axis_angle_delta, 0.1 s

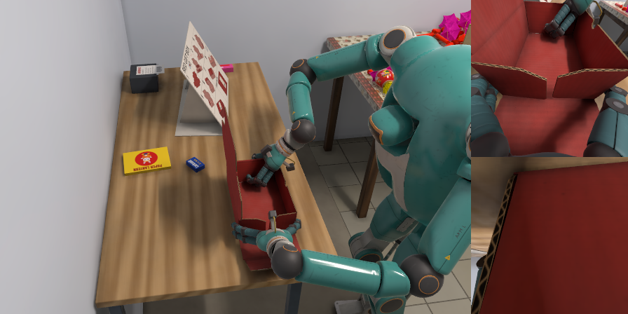R 503 -126 13, 67 -5 -74, 3 100 -4, 13, tips 0 -20 128, 12 11 128, -12 9 129. L 489 90 27, 2 -89 -45, -100 -2 0, 126, tips 0 89 136, 12 -87 137, -12 -86 139. Base. Camera 674 890 915, -10 -78 -62, -99 13 0

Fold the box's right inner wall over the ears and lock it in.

right position: -0.2 0.2 -1.7; rotation: 0.55 -0.67 0.51 1.7; gripper: 0.1; thumb: 0.0 0.6 -0.2; index: 0.0 0.0 0.0; middle: 0.0 -0.1 0.1
left position: 0.1 -0.3 0.0; rotation: 0.25 0.52 -0.82 0.1; thumb: 0.0 -0.7 0.5; index: 0.0 0.6 0.3; middle: 0.0 0.4 0.2
base: 0.0 0.0 0.0
